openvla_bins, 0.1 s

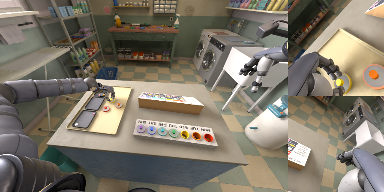R 385 -59 388, 0 74 67, 34 -63 70, 96, tips 15 -12 123, 21 106 124, 4 106 125, -13 107 122, -28 104 102. L -240 19 765, 0 74 67, -34 64 -69, 20, tips 15 -29 124, 24 -64 126, 6 -65 125, -10 -40 66, -22 -39 60. Base. Head 20 42. Camera 556, 0 -74 -67

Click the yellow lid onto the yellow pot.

128 128 128 128 128 128 255 128 128 128 128 128 128 128 128 128 128 128 128 128 128 128 128 128 128 128 128 128 32 128 127 128 128 130 128 128 130 128 128 128 128 128 128 128 128 128 128 128 128
